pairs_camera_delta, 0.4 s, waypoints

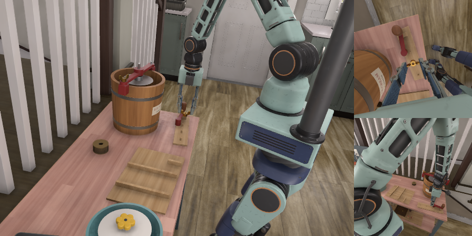R 40 -42 1295, -11 87 48, 98 17 -8, 40. Base. Camera 685, 11 -87 -47

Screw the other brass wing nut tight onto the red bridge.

position x=-19 y=-127 z=-38 rotation rx=+1.9 ry=-17.0 rz=-9.3 grip=-11 | base forward=+0 left=+0 turn_left=+0.0
